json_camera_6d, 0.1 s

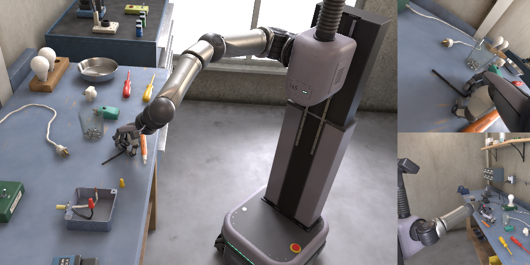R -218 59 1086, -22 88 43, -77 -43 48, 11, tips 14 23 90, 14 57 91, 6 37 62, -9 34 55. Camera 1612, 7 -80 -60
{"arm": {"position": [-0.218, 0.059, 1.086], "rotation": [-0.599, 0.222, -0.769, -0.769, -0.427, 0.475], "gripper": 0.011, "thumb": [0.014, 0.023, 0.090], "index": [0.014, 0.057, 0.091], "middle": [0.006, 0.037, 0.062], "ring": [-0.009, 0.034, 0.055]}}

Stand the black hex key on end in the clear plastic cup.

{"arm": {"position": [-0.217, 0.059, 1.086], "rotation": [-0.600, 0.226, -0.768, -0.770, -0.426, 0.476], "gripper": 0.005, "thumb": [0.014, 0.027, 0.090], "index": [0.014, 0.052, 0.091], "middle": [0.006, 0.037, 0.063], "ring": [-0.009, 0.034, 0.055]}}
